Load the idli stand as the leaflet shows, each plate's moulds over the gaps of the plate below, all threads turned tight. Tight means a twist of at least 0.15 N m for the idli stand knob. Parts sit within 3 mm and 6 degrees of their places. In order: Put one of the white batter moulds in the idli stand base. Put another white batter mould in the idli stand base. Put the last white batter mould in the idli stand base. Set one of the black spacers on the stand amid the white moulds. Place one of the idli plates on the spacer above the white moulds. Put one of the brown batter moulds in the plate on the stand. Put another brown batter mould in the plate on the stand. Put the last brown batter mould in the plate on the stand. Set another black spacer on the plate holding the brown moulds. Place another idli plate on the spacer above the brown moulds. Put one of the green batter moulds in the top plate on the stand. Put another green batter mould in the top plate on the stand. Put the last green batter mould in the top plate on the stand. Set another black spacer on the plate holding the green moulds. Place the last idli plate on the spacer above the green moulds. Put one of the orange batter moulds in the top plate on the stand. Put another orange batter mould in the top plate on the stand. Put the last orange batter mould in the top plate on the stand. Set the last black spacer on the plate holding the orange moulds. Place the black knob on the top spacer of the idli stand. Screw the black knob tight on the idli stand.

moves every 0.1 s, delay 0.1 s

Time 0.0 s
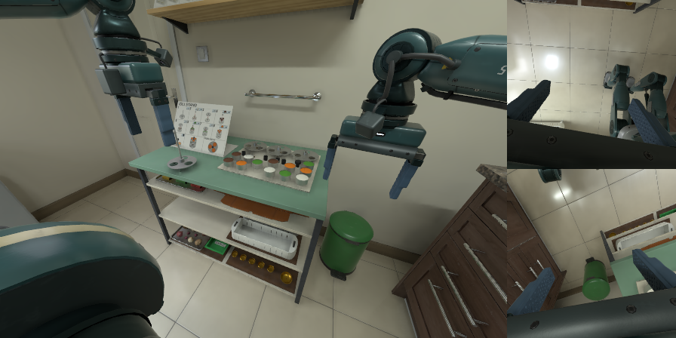C531 R555552321500600500415500553110e594510258 L449531333500600500585500447110e401492278 E532531

hold
R500498500 L500498500
R500494500e500494500 L500494500e500494500
R500487500e500487500 L500487500e500487500
R500481500e500481500 L500481500e500481500
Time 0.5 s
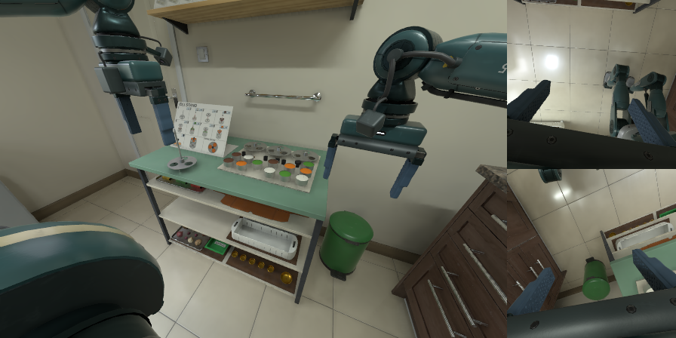C531 R555552321500600500415500553110e594510258 L450530333500600500585500447110e401493278 E532531

R500476500e499478500 L500477500e501478500
R500473500e498476500 L500473500e501477500
R500476500e499478500 L500476500e501478500
R500479500e500479500 L500478500e500479500
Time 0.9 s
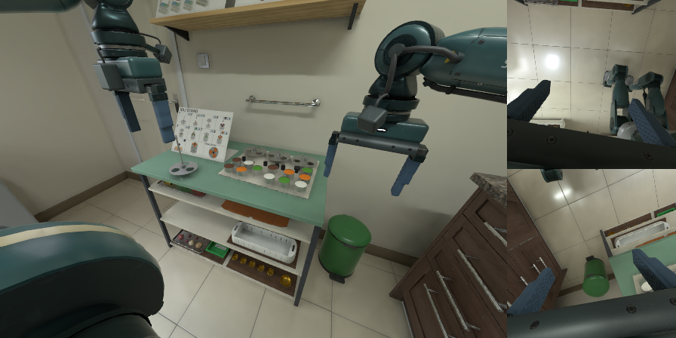C531 R555550321500600500415500553110e594510258 L449529333500600500585500447110e401493278 E532531

R500480500e500479500 L500480500e500479500
R500481500e501480500 L500480500e499479500
R500478500e500478500 L500478500e500478500
R500479500e500478500 L500479500e500479500
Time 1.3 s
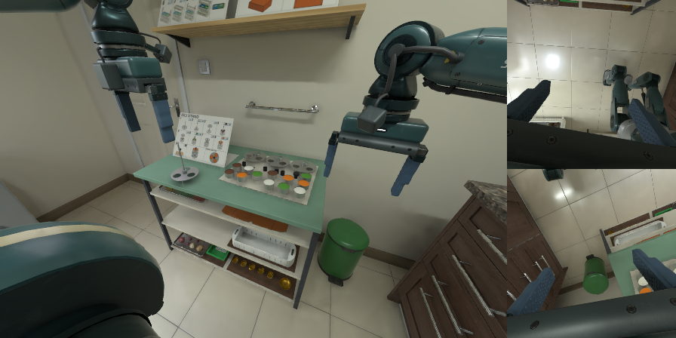C531 R555550321500600500415500553110e594509258 L449529333500600500585500447110e401491278 E532531

R500479500e500479500 L500479500e500479500
R500480500e500480500 L500480500e500479500
R500480500e500480500 L500480500e500480500
R500480500e500480500 L500480500e500480500
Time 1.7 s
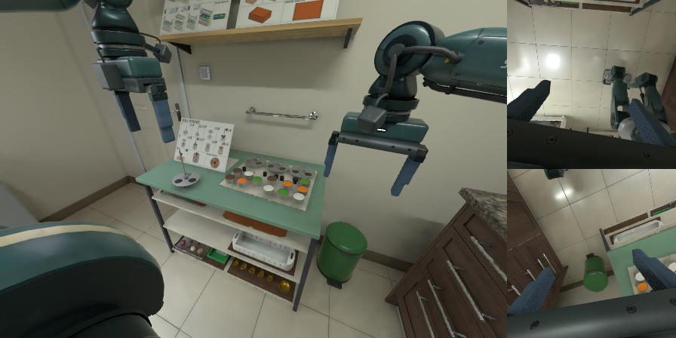C531 R555550321500600500415500553110e593510258 L449529333500600500585500447110e401492278 E532531

R500480500e500480500 L500480500e500480500
R500479500e500479500 L500480500e500479500
R500481500e501480500 L500481500e499480500
R500484500e502481500 L500484500e498480500
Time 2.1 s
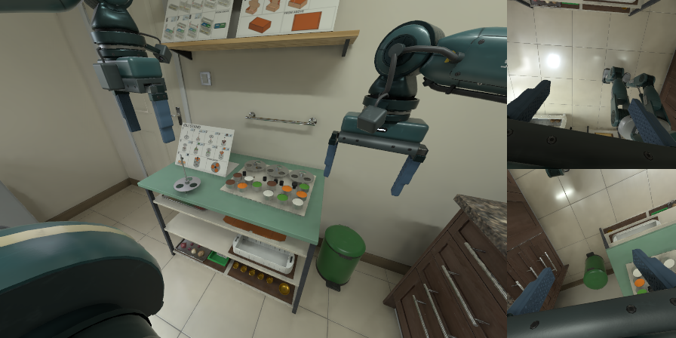C531 R555550321500600500415500553110e593510258 L449529333500600500585500447110e401493278 E532531

R500491500e502487500 L500491500e498487500
hold
hold
hold
